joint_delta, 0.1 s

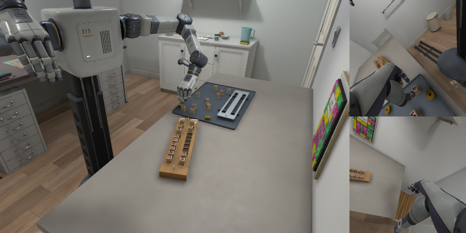R joints 99 74 -63 119 -97 93 -137, 469 -328 1261, 0 0 -100, 100 0 0, 96, tips 15 -12 123, 21 106 124, 4 106 125, -13 107 122, -28 104 102. L joints 78 84 -105 116 114 -47 -70, 371 301 930, 0 0 -100, -11 99 0, 16, tips 16 -26 124, 15 -69 125, 6 -44 74, -10 -40 66, -21 -40 59. Torso joints 771. Base. Camera 1046 -487 1434, -59 63 -50, 73 69 1

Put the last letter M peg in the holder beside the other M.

L490493497489505506482499t500500500i500500500m500500500r500500500l500500500 B500500500
